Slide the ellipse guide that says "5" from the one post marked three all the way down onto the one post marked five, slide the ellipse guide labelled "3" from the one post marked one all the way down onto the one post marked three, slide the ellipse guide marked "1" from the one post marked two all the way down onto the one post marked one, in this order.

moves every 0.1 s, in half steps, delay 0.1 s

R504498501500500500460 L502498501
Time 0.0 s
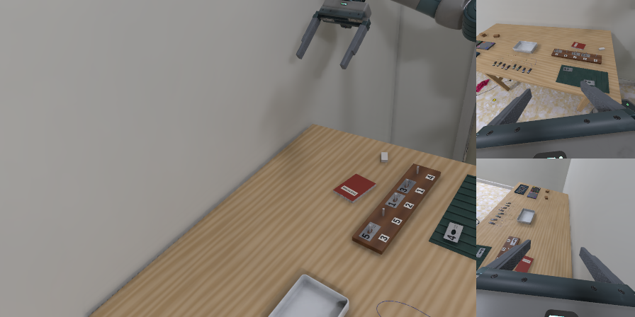C534 R541594487443562446427491568128e603566604 L653628360430566528534496594128e767634356

R504506491501500498460
R505516476503500497460
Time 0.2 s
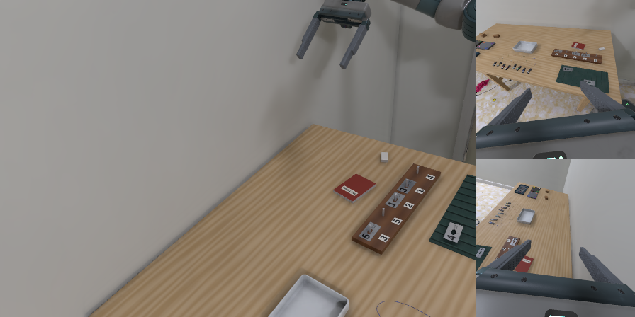C534 R541594487443562446427492568095e603567603 L653628360430566528534496594128e767634356

R507530460505500493460
R507540447507500492460
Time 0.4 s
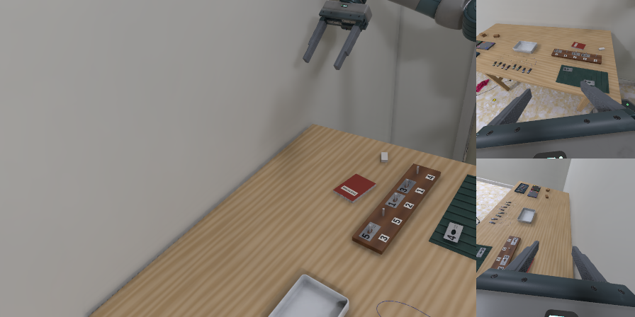C534 R541596483444564447427492568056e599567600 L653628360430566528534496594128e767634356

R509546443508502490484
R510546442507502492500 L504498501
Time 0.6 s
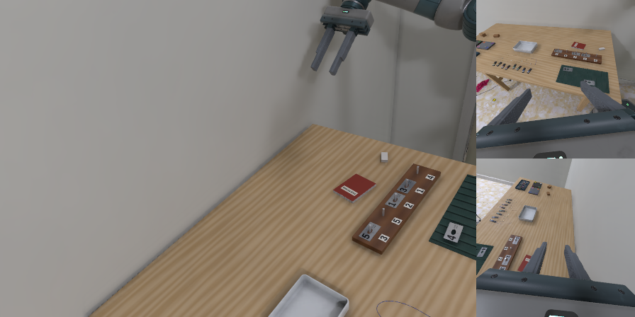C534 R542601478446567449427492568040e593570595 L653628360430566528534496594128e767634356

R510546442507502492500
R510546442507500492500
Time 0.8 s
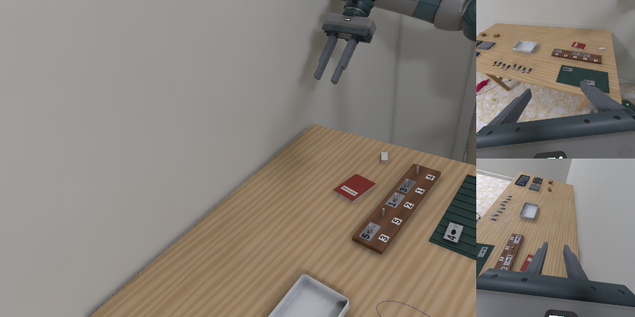C534 R542605473447569451427493568040e586574589 L653628360430566528534496594128e767634356

R507546443508500490500
R507548443506502490500e411658380
